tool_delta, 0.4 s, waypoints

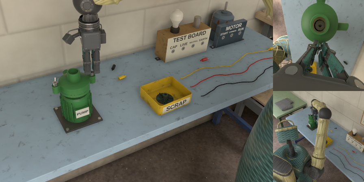R -127 547 818, 0 100 -1, -27 0 96, 13. Camera 1519, 3 62 79, 100 -5 0

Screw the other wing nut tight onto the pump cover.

R500500497500500496507
